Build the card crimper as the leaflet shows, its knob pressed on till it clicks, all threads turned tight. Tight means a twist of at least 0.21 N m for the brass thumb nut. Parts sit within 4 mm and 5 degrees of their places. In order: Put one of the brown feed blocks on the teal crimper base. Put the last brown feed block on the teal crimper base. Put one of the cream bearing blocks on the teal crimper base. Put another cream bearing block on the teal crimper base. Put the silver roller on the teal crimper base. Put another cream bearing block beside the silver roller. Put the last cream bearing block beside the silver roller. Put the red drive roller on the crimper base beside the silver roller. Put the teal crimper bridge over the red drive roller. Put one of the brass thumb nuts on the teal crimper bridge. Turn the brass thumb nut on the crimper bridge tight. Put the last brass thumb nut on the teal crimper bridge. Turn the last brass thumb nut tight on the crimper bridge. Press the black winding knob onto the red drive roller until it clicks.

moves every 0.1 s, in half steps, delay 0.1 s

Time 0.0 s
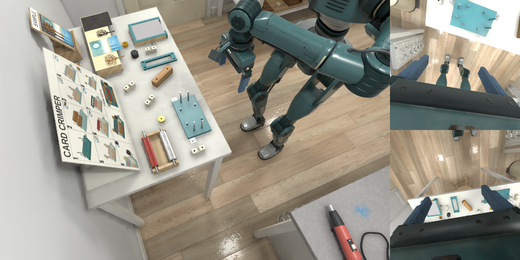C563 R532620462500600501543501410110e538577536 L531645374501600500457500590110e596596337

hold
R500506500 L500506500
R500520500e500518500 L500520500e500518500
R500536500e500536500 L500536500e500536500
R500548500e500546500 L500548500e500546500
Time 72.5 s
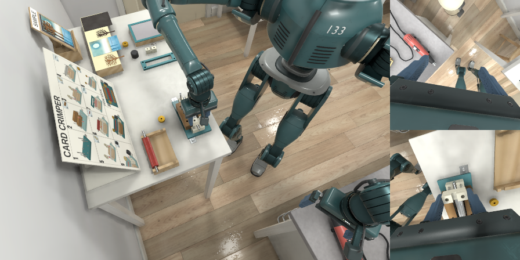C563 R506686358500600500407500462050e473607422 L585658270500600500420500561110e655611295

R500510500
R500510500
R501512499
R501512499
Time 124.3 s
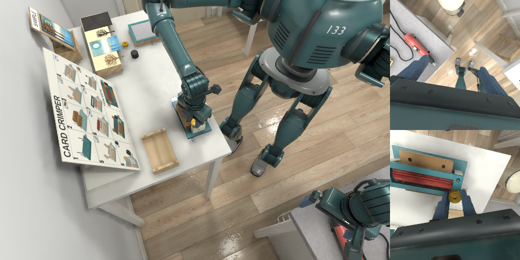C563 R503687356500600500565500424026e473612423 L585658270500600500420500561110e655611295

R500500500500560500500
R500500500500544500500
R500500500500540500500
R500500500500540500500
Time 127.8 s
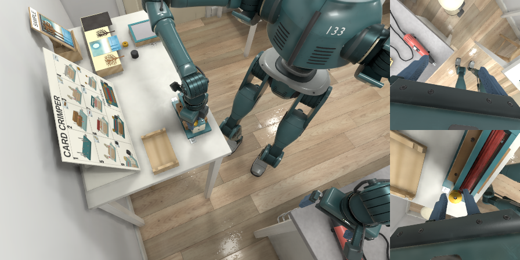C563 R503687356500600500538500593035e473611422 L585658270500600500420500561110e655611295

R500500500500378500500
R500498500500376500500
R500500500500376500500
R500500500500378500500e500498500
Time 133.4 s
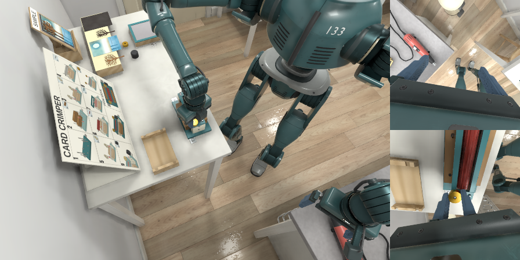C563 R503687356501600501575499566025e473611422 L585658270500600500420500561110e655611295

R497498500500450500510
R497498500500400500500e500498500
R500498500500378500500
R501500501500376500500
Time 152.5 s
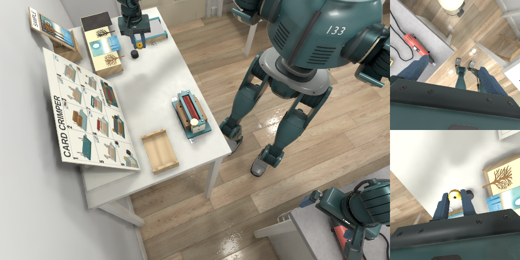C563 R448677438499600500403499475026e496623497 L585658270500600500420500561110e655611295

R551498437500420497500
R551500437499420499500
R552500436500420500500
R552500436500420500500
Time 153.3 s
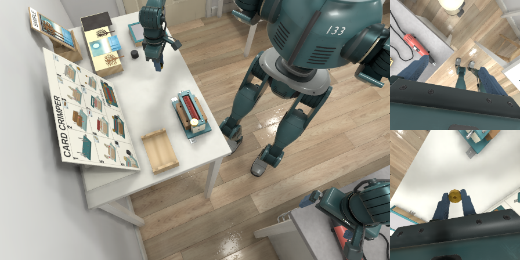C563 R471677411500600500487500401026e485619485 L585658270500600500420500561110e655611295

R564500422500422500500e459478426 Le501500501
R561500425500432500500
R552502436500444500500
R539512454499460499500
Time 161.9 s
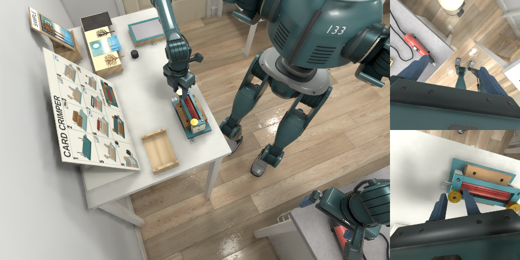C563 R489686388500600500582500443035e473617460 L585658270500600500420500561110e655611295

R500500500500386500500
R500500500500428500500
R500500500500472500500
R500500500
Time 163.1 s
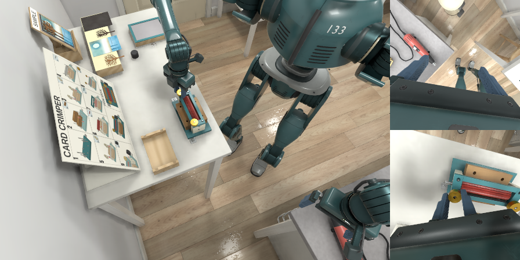C563 R489687388500600501566501425027e473617460 L585658270500600500420500561110e655610295

R500500500497624500500
R500500500499622499500
R501500499499622499500e500498500
R501500499497622500500
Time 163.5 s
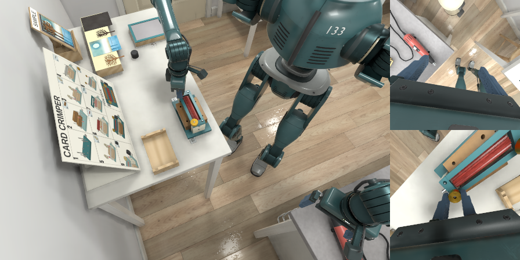C563 R489687388499600501483501401025e473617460 L585658270500600500420500561110e655611295

R501500499497624500500
R500500497497622500500
R500500497499622501500
R500500497499624501500e500496500 Le500500500
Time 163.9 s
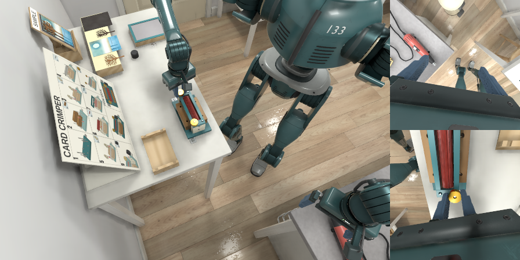C563 R489687389500600501413500451025e473617461 L585658270500600500420500561110e655611295

R500500497499624501500
R500500497499622501500
R499500499499622501500
R499500499499622501500
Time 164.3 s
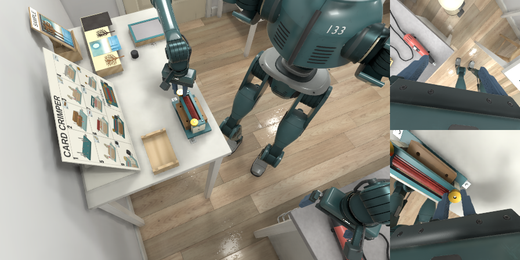C563 R489687389500600501408500539025e473617460 L585658270500600500420500561110e655611295

R499500499499622501500e499498501
R499500499499622501500
R499500499499624501500
R499500499499622501500
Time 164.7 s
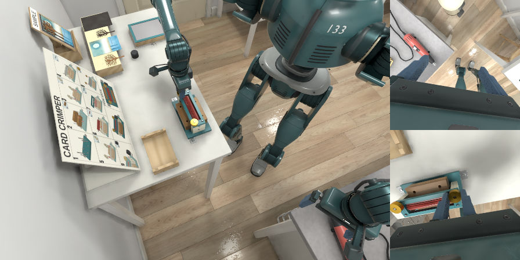C563 R490687388500600500472500596025e473618461 L585658270500600500420500561110e655610295

R499500499499622501500e499498499
R499500499499622501500
R499498499499624501500
R497498500499616501500
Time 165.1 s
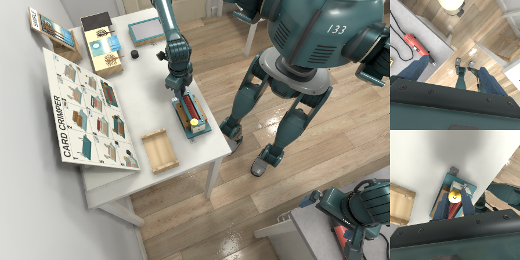C563 R490687388500600500557500582025e473618461 L585658270500600500420500561110e655610295

R497498500499574501500
hold
hold
hold
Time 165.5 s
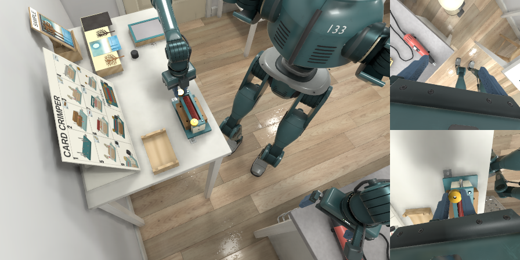C563 R490687388500600500587500550025e473619461 L585658270500600500420500561110e655610295

R497498500500450503510
R497498500501400501500e497494497
R500500500501378501500
R503500500500378500500
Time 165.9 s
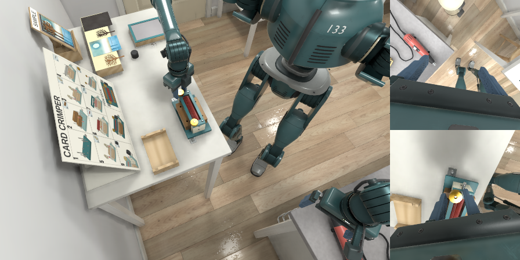C563 R489686388500600500556500583035e473618461 L585658270500600500420500561110e655610295

R501500501500378500500
R499500501500378500500e499494499
R500500500501378501500
R501500499500378500500
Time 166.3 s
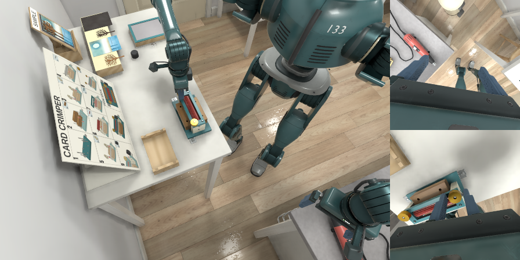C563 R489686388500600500470500595035e473618461 L585658270500600500420500561110e655610295

R500502500501378499500
R499500501500378500500
R500500500500378500500e499494499 Le501500501
R500500500501378501500
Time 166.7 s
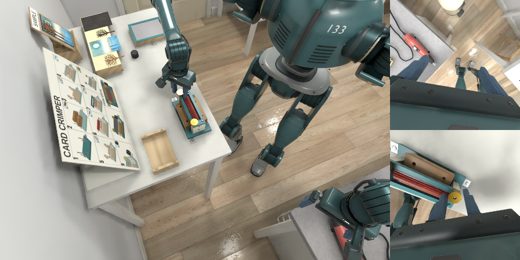C563 R489687388500600500407500537035e473618461 L585658270500600500420500561110e655610295

R500498500501376501500
R500500500500376500500
R500500500501378499500e500498500
R500500500503378500500 Le499508499
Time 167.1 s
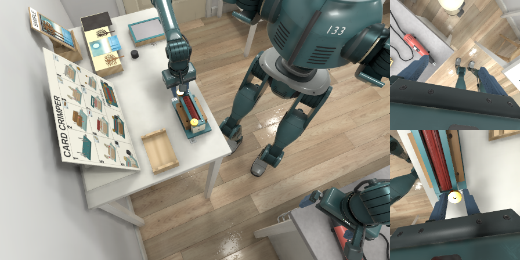C563 R489687388500600500414499450035e473617461 L585658270500600500420500561110e655610295

R500500500501378501500
R500500500500376500500
R500500500501378499500e501496501
R500500500501378499500
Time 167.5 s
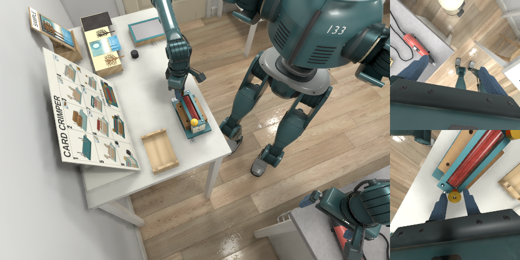C563 R489686388499600500485500401035e473617461 L585658270500600500420500561110e655611295

R500500500500378500500
R500500500500378500500e501494499
R500500500501378501500
R500500500501378501500
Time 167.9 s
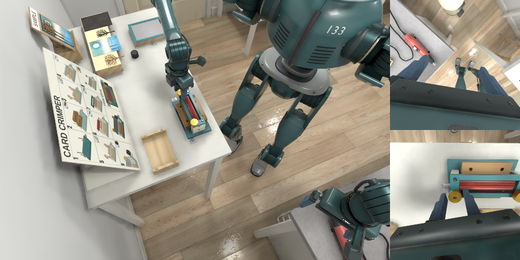C563 R489686388500600500568500426035e473616461 L585658270500600500420500561110e655611295

R500500500501378499500
R500500500501386499500
R500500500500426500500
hold
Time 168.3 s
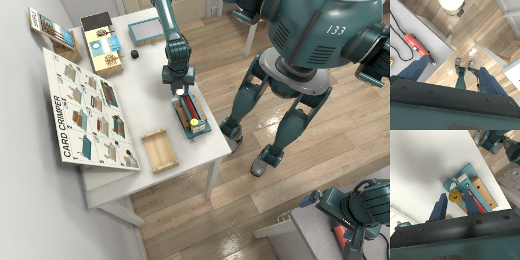C563 R489687388500600500600500500035e473616460 L585658270500600500420500561110e655611295

hold
hold
R500500500500550500484e500494500
R500500500500598500500
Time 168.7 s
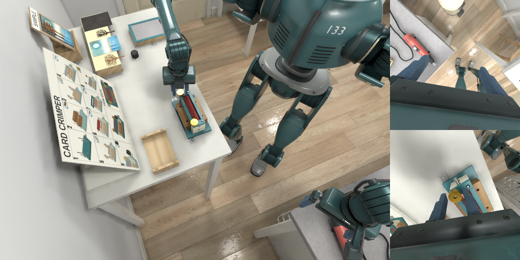C563 R489687388500600500600500502035e473616461 L585658270500600500420500561110e655611295

R500500500500620500500
R500500500500622500500
R500500500500624500500e500498503
R500500500499622501500
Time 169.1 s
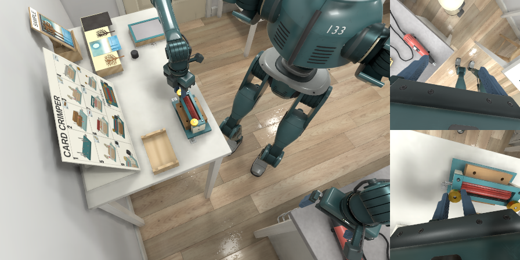C563 R489686388500600500566501425026e473617460 L585658270500600500420500561110e655611295

R500500500499622501490
R500500500497622500500
R500500500499622499500e501500501
R499500499499622499500
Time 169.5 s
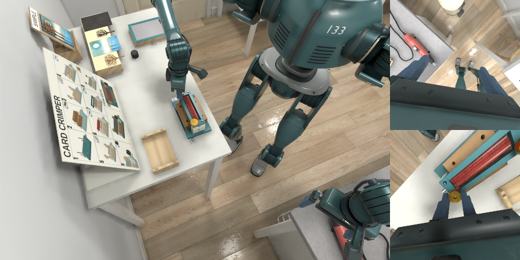C563 R489687388499600500483500401026e473617461 L585658270500600500420500561110e655611295

R499500499497624500500
R499500499499622501500
R499500499499622501500e500496500 Le500502500
R499500499499616501500
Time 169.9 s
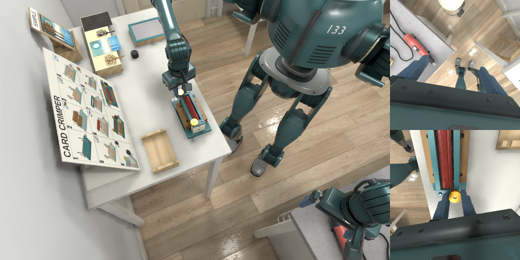C563 R489687389500600501413500451025e473617461 L585658270500600500420500561110e655611295

R499500499499590501500
R499500499499560501500
R499500499499544501500
R499500499499540501500
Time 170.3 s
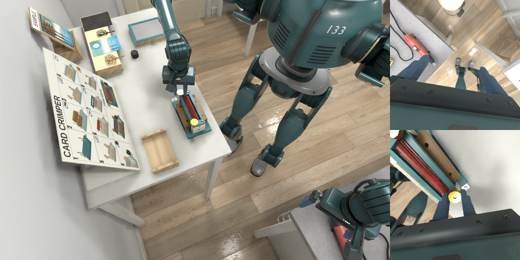C563 R489687389500600501400500509025e473617461 L585658270500600500420500561110e655611295

R499500499499540501500
R499500499499546501500
R499500499499574501500
R499500499499602501500e499498499
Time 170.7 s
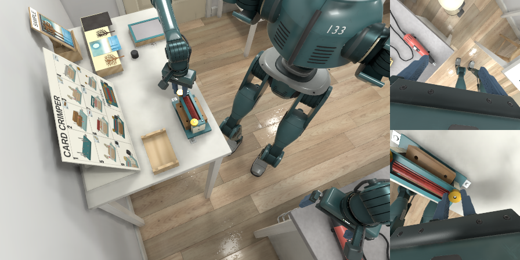C563 R489687389500600501409500542025e473618461 L585658270500600500420500561110e655611295

R499500499499618501500
R499500499499622501500
R499500499499624501500
R499500499499622501500e499498499
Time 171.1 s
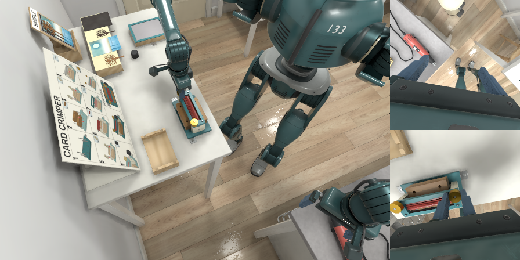C563 R490687388500600500472500596025e473618461 L585658270500600500420500561110e655611295

R499500499499622501500
R499500499499622501500
R499500499499622501500
R499500499499614501500e499498499
